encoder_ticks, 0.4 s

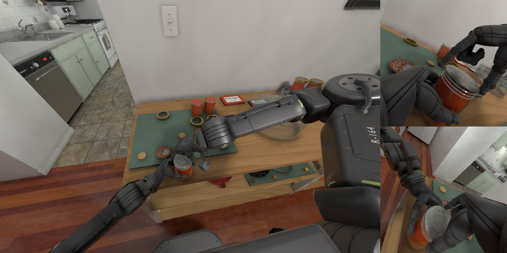R joints 106 45 -114 137 60 -44 51, 378 -37 861, -1 3 -100, 57 82 2, 51, tips 12 -3 104, 13 84 105, 5 37 56, -8 34 50, -18 34 45. L joints 8 39 -50 129 13 -25 98, 377 -33 808, -1 -96 -29, -100 1 0, 66, tips 13 -1 105, 18 -81 107, 3 -78 106, -11 -77 103, -23 -78 90. Torso joints 607. Base. Head -11 45. Camera 133 -16 1280, 69 -13 -71, -19 -98 0
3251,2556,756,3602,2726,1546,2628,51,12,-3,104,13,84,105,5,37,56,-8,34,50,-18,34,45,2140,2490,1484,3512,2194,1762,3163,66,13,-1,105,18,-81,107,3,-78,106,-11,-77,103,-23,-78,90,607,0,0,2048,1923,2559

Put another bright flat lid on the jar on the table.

3251,2556,756,3602,2726,1546,2629,59,13,-10,104,12,89,105,5,37,62,-8,33,53,-18,33,48,2140,2491,1484,3512,2195,1761,3164,50,15,-35,101,18,-71,108,3,-67,105,-11,-72,103,-23,-79,90,607,0,0,2048,1923,2559
